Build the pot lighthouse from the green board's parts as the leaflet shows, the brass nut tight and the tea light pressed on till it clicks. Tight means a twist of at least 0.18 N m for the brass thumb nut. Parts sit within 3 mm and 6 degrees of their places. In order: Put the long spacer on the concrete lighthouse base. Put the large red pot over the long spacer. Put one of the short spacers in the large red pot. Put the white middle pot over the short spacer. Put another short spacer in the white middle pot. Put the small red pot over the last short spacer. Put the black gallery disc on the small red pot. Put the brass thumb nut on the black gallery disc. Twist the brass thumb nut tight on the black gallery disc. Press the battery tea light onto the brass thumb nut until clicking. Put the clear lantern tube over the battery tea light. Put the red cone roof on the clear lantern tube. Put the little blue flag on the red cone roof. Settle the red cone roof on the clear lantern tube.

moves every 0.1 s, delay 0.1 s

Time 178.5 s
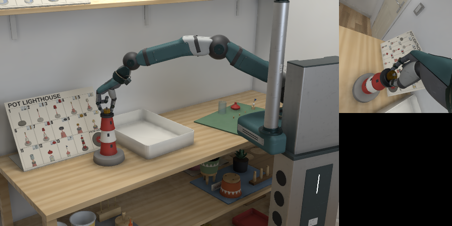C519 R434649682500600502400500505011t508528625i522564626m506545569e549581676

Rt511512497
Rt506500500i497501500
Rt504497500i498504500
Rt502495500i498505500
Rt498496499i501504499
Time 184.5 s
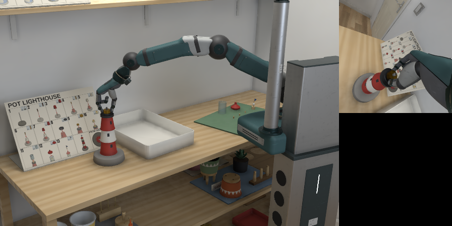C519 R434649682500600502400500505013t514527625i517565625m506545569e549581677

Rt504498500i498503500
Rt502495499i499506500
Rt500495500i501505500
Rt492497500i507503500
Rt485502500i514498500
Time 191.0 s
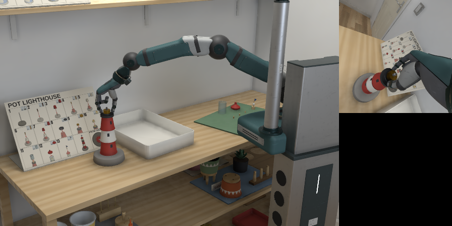C519 R434649682500600502400500505018t505524625i526568626m506545569e549581676

Rt494510499i505491499
Rt503511499i497489498
Rt508512499i493488497
Rt510508500i494491498
Rt510507500
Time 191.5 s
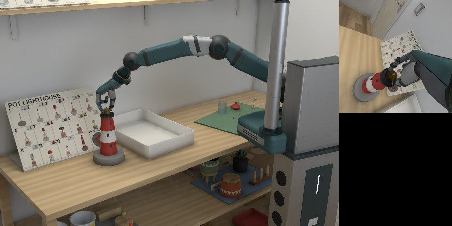C519 R434649682500600502400500505004t500533624i530559625m506545569e549581677

Rt511506499i494493497
Rt511506499i493493497
Rt512507498i492493497
Rt513508497i492492496
Rt513510497i493491497
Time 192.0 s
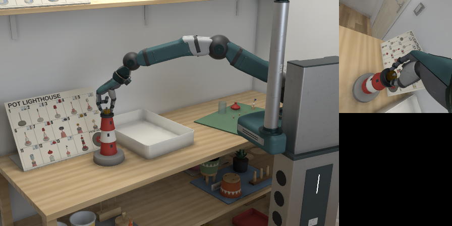C519 R434649682500600502400500505011t507528625i523564626m506545569e549581676

Rt512511497i494490497
R501500500t510512497i496489497
Rt505499500i496501500
Rt503496500i498504500
Rt502495500i499505500
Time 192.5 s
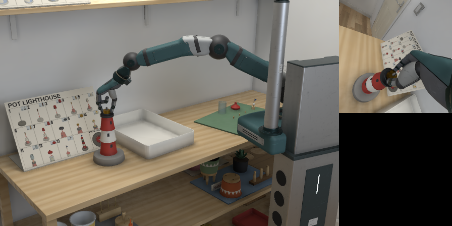C519 R434649682500600502400500505016t517525625i515567626m506545569e550581677

Rt497496499i503504499
Rt489499499i510501499
Rt483504500i516496500
Rt483508500i516492500
Rt490509500i509491500
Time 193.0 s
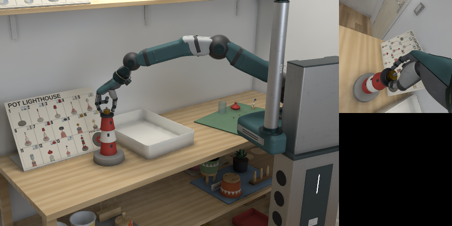C519 R434649682501600502400500505016t502525625i530567626m506545569e550581676

Rt500511500i500489499
Rt508513499i494488497
Rt509512499i492488497
Rt510507500i494492498
Rt510506499i494493497
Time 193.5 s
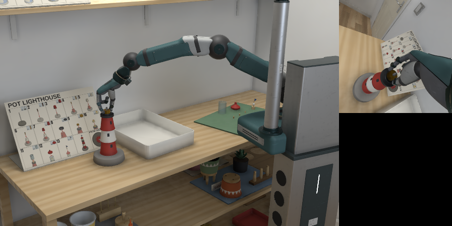C519 R434649682500600502400500505004t501533624i530559625m506545569e550581676

Rt512506499i494493497
Rt512507498i492493497
Rt513508497i492493496
Rt513509497i492492497
Rt512510497i493490497
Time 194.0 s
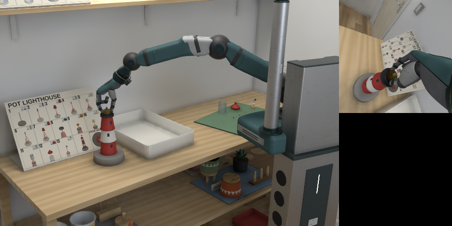C519 R434649682500600502400500505011t508528625i523564626m506545569e550581676

Rt510511497
Rt508512497
Rt503497500i498502500
Rt502495500i499505500
Rt499495499i500505499
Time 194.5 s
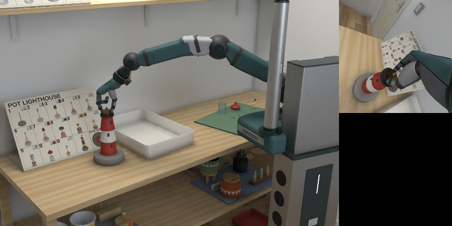C519 R434649682500600502400500505016t517525625i515568626m506545569e550581677

Rt492497499i507503499
Rt485502500i514498500
Rt482507500i517493500
Rt487509500i512491500
Rt496510500i503490499
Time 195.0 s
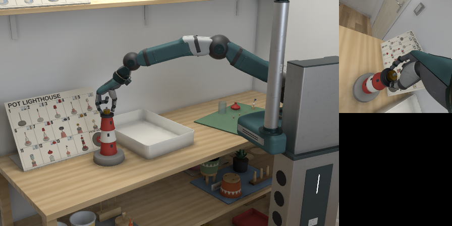C519 R434649682500600502400500505015t501526625i530566626m506545569e550581676

Rt505512499i496489498
R500500500t509512499i493488497
Rt510507500i494492498
Rt510506500
Rt511506499i494493497
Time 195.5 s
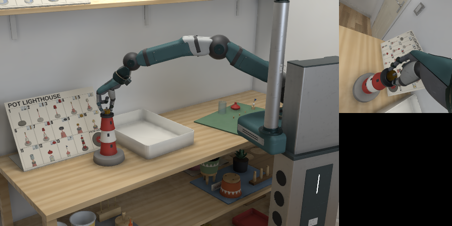C519 R434649682500600502400500505005t502532625i529560625m506545569e549581676

Rt511507498i493493497
Rt512507497i492493496
Rt513508497i492492497
Rt513510497i493491497
Rt511511497i494490497
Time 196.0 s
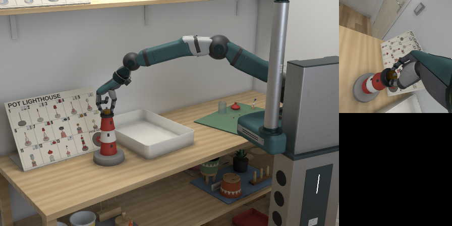C519 R434649682500600502400500505012t510527624i520565626m506545569e549581676

Rt510512497
Rt504499500i497502500
Rt503496500i499505500
Rt501495500i499505500
Rt496496500i504503500
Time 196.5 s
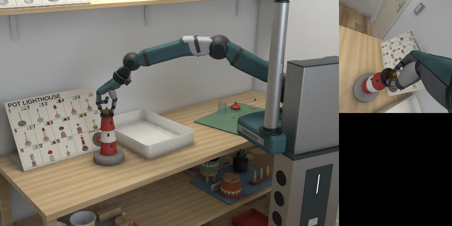C519 R434649682500600502400500505018t517524625i515569626m506545569e549581676

Rt487500500i511500500
Rt482505500i517495500
Rt483509500i515492500
Rt493510499i508491499
Rt503512499i499489498
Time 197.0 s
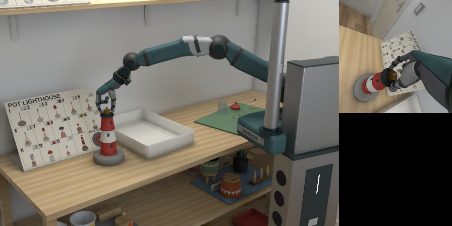C519 R434649682501600502400500505010t497529625i533563626m506545569e549581676

Rt509513499i493488497
Rt510508500
R500500500
Rt510506500i495493498
Rt509506499
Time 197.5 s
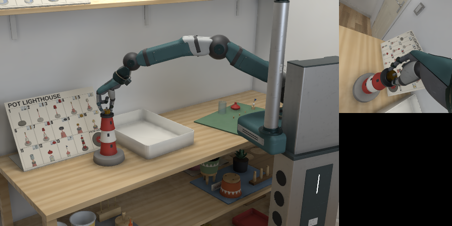C519 R434649682500600502400500505004t502533625i530559625m506545569e549581676

Rt509507498i494493497
Rt509507498
Rt509508498i495492497
Rt509509498i496492497
Rt509509498i496492497
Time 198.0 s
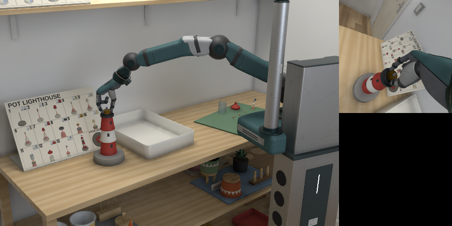C519 R434649682500600502400500505009t505529624i526562625m506545569e549581676

Rt501500500i499502500
Rt499497500i501503500
Rt497496500i502505500
Rt497497500i503503500
Rt495500500i504500500
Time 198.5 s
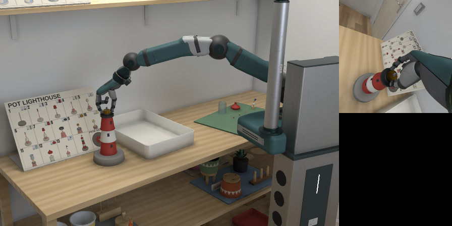C519 R434649682500600502400500505015t504525624i527567625m506545569e549581676

Rt494503500i506497500
Rt494505500i506495500
Rt497506500i503495500
Rt503508500i498493499
Rt508511499i493489497
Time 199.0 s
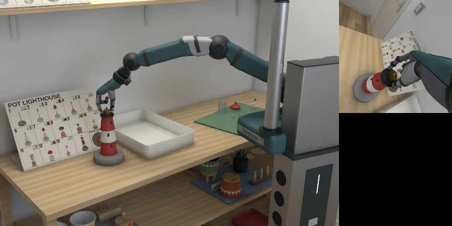C519 R434649682501600502400500505007t498531625i533561625m506545569e549581676

Rt510512499i492488497
Rt510507500i494492498
Rt510506500
hold
hold
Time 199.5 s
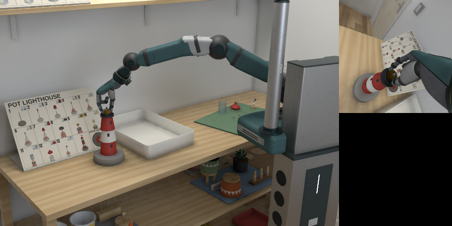C519 R434649682500600502400500505005t502532625i529560626m506545569e549581676

Ri497492497
Rt508508499
hold
Ri496492497
hold
Rt504508499i497492498
Rt499502499i501498499
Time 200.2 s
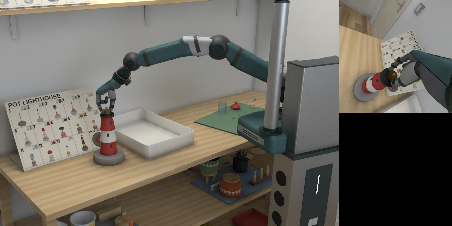C519 R434649682500600502400500505006t502531625i529561625m506545569e549581677

Rt495498500i504503500
Rt497496500i502504500
Rt503494500i497507500
Rt511492500i490508500
Rt515493500i485507500
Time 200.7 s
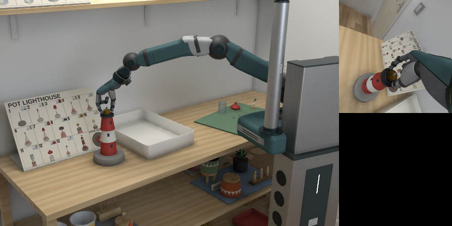C519 R434649682500600502400500505015t503526625i528567625m506545569e549581676

Rt499500500i501499500
Rt499501500i501499500m500499502
Rt504500500i497501500m500499504
Rt509498500i491503500m500499505
Rt508506500i492501500
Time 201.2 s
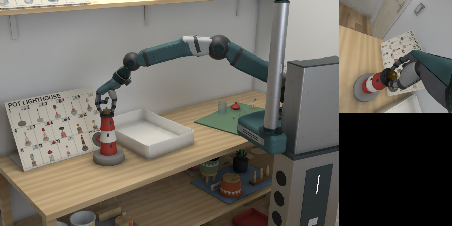C519 R434649682500600502400500505018t512523625i519570626m506544573e549581676

Rt503508500i496497500
Ri498495500
Rt500501499i499494500
Rt500504499i500498500
Rt501509498i501495499m500500499
Rt501514497i501492498m500500497
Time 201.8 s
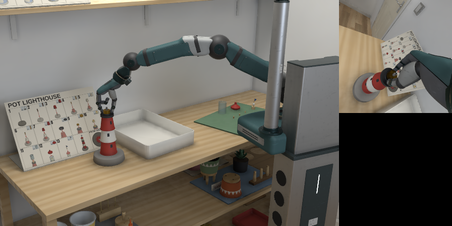C519 R434649682501600502400500505014t515527625i515567626m506543574e549581677

Rt501516496i501490497
Rm500500497
Rm500500497
Ri502490497m500500497
Rm500500497
hold
Rm500500497
hold
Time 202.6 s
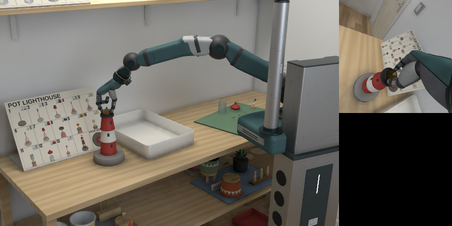C519 R434650682501600502400501506013t515528625i516567625m507544567e550581677

hold
Rm500500497
hold
hold
Rm500501499
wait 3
Rt501508498i501493498m500500501
Rt500497500i500503500m500500502
Rt499495500i501505500m500499503
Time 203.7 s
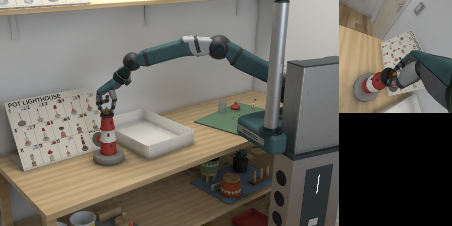C519 R434650682501600502400501506014t515526625i516567625m507545564e549581677

Rt494497500i506504500
Rt487502500i512499500m500500503
Rt484507500i516494500
Rt487509499i512491500m500500502
Rt496510499i505491499
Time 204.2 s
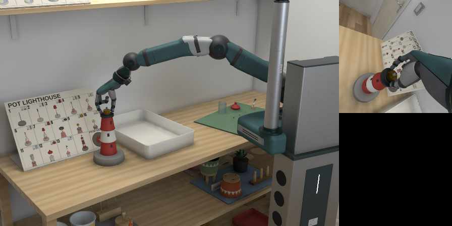C519 R434649682500600502400500505012t499528625i532566625m507544568e549581677

Rt505511499i497489498m500500501
Rt510512500i493488497m500500501
Rt511508501i494492498
Rt510507500i494493498m500500501
Rt511507499i494493497
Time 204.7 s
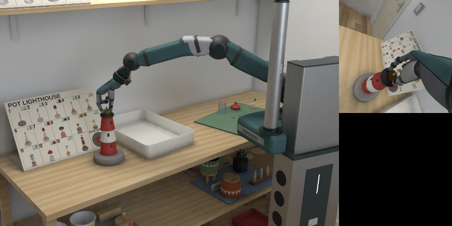C519 R434649682500600502400500505004t501533625i530560625m507544569e549581677

Rt511507498i493493497
Rt512508498i492493497
Rt513508498i492493497
Rt514510497i493492497
Rt513511497i494491497
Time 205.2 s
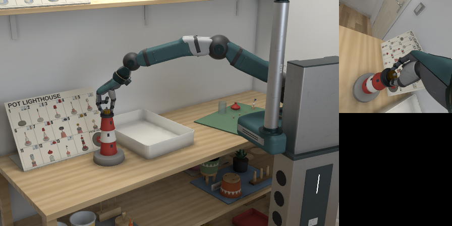C519 R434649682500600502400500505011t509528625i520565625m507544569e549581676

Rm500500501
Rt505500500i496502500
Rt503497499i498504500
Rt502496500i499505500
Rt497497500i503504500
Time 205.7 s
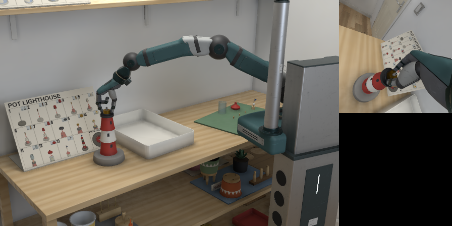C519 R434649682500600502400500505017t516524625i515569625m507544570e549581676

Rt489500500i510501500
Rt484505500i516495500
Rt484509499i516492500
Rt491510499i509491499
Rt501511499i500490498
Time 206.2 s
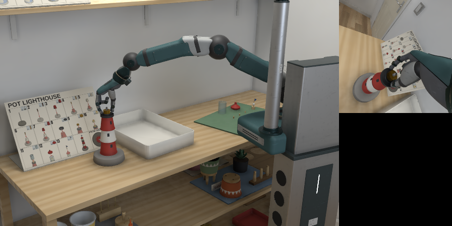C519 R434649682500600502400500505009t498530625i533564625m507544570e549581676

Rt508513500i494488498
Rt510512499i493489497
Rt510507500i494493498
Rt511507499i494493497
Rt512506499i493493497
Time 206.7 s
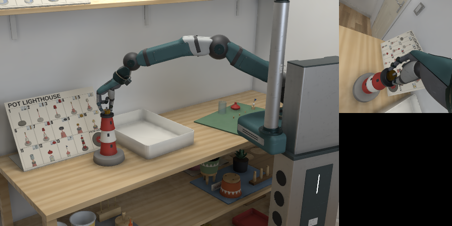C519 R434649682500600502400500505004t501533625i529560625m507544570e550581676

Rt512507498i493493497
Rt513508498i493493497
Rt513510497i493492496
Rt513511497i493491497
Rt511512497
